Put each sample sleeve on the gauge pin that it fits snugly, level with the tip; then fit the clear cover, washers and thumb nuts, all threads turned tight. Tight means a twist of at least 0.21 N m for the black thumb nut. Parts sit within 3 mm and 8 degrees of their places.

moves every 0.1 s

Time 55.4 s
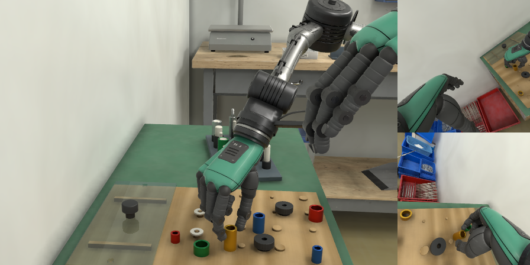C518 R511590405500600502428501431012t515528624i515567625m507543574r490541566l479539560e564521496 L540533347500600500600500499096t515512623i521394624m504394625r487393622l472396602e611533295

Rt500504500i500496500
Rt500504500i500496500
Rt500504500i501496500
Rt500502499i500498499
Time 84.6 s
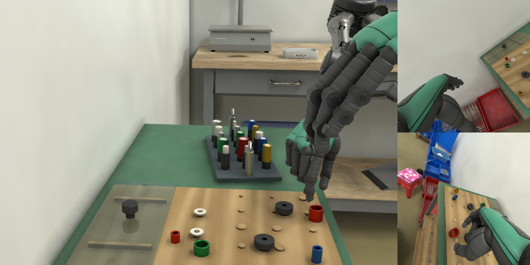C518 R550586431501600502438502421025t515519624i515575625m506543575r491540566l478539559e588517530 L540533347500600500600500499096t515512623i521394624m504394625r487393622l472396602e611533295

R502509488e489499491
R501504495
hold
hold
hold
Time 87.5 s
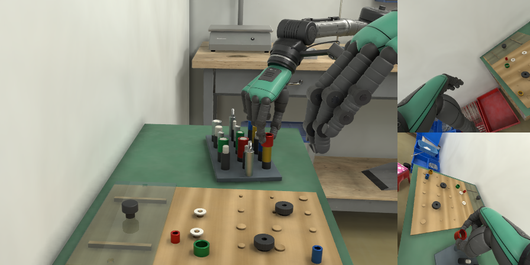C518 R532572470500600500432500427010t515529624i515564625m507544564r490542556l478541551e610527545 L540533347500600500600500499096t515512623i521394624m504394625r487393622l472396602e611533295

R480487548501504500500r500502499
R480490548501504500500
R479493549501504500500
R479498549501503500500
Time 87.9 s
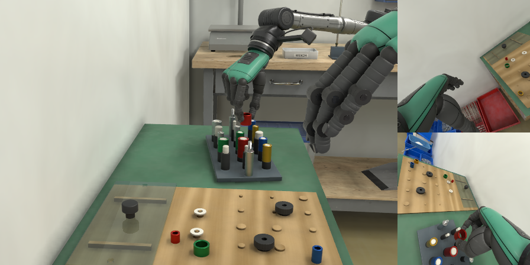C518 R523567491500600501428500431010t515529624i515564625m507545562r490543556l478542551e613529546 L540533347500600500600500499096t515512623i521394624m504394625r487393622l472396602e611533295

R480503548500503500500
R481510546500503500500
R483515542501503500500
R486518534501502500500
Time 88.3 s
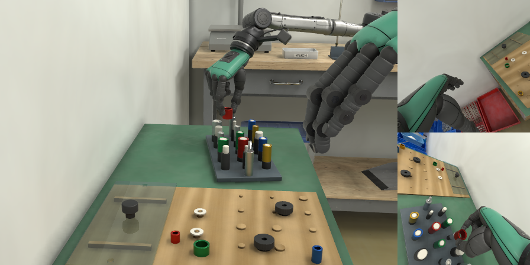C518 R515570508500600500425500434010t515529624i515564625m507545562r490543556l478542551e612531546 L540533347500600500600500499096t515512623i521394624m504394625r487393622l472396602e611533295

R489517526e495499498
R493513517500501500500
R497508510
R499505504
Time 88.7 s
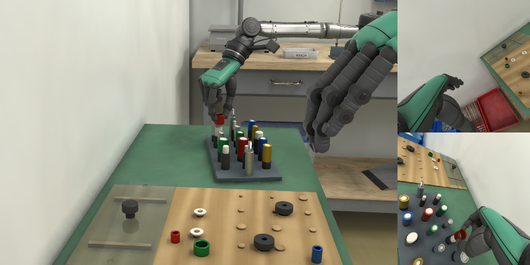C518 R511577519500600500424500435010t515529624i515564625m507545562r490543556l478542551e610531545 L540533347500600500600500499096t515512623i521394624m504394625r487393622l472396602e612532295

hold
hold
hold
R500500500500500499500
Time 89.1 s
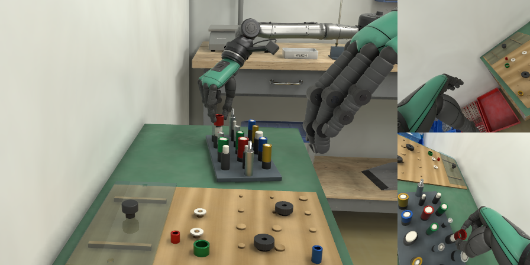C518 R510577519500600500424500435010t515529624i515564625m507545562r490543556l478542551e610531545 L540533347500600500600500499096t515512623i521394624m504394625r487393622l472396602e612533295

R500502500499500497500
R500505500
R500508500499500499500
R500511501
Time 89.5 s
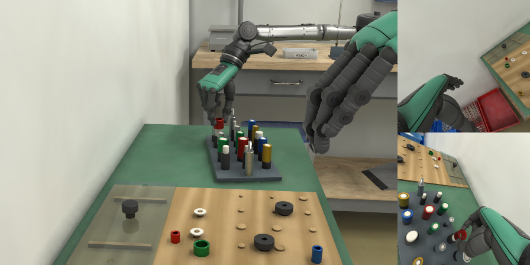C518 R510580519503600499424501435010t515529624i515564625m507545562r490543556l478542551e609531545 L540533347500600500600500499096t515512623i521394624m504394625r487393622l472396602e612533295

R501512501
R501510500
R500508500
R500505500
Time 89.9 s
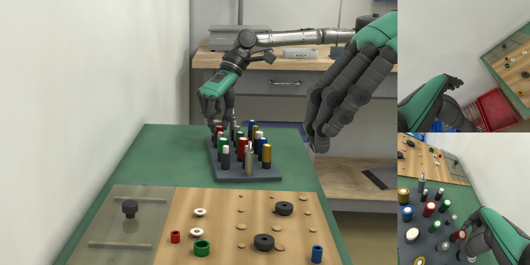C518 R510584519503600499424501435010t515529624i515564625m507545562r490543556l478542551e609532545 L540533347500600500600500499096t515512623i521394624m504394625r487393622l472396602e612533295

hold
hold
R500500500500501500500t500507498i501493498
R500499500500503500500t500499500i500499500
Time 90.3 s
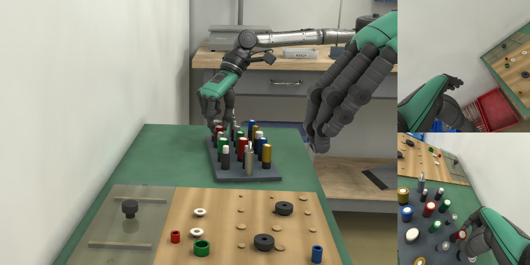C518 R510584519503600498423501436011t515529624i515564625m507545562r490543556l478542551e609532545 L540533347500600500600500499096t515512623i521394624m504394625r487393622l472396602e612533295

R500499500500504500500i500501500
R501498500500503500500t500499500i500502500
R501497500t500498500i500502500
R500494499t500497500i500502500
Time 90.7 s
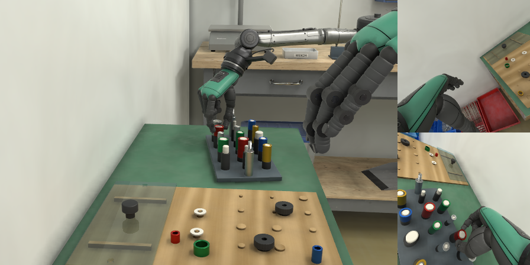C518 R511583519503600498421501439014t515527624i515567626m507545562r490543556l478542551e610532545 L540533347500600500600500499096t515512623i521394624m504394625r487393622l472396602e612533295

R501488495t500496500i500503500
R503482489500501500500i500503500m500499505r500499502l500499501
R506482474m500499506r500498506l501498505
R510485460500501501500m499501507r500498504l500498504e504494500 Le500500499
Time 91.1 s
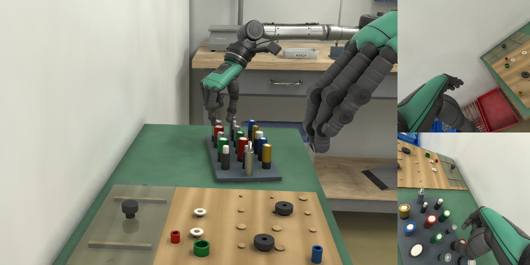C518 R512577511503600498420501439018t515523624i515570626m507543567r490541559l478540554e611531545 L540533347500600500600500499096t515512623i521394624m504394625r487393622l472396602e612532295

R512489450500502500500m499500506r500499507l501498506
R513490446500502500500m500500502r500499505
R514493445500502500500m500500502r500499505l501500504
R514493445500503501500m500500502r500500502l500500502e493490496 Le500500499
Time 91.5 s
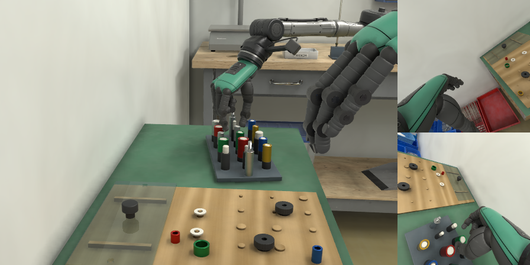C518 R518573488502600499418502442019t515523624i515570626m506544571r490540565l479539559e610529545 L540533347500600500600500499096t515512623i521394624m504394625r487393622l472396602e612532295

R514493445500503501500r500500501e488486493
R514494445500503500500m500500502e485485492
R514495445500503500500e481484489
R514493445m500500501e479480486
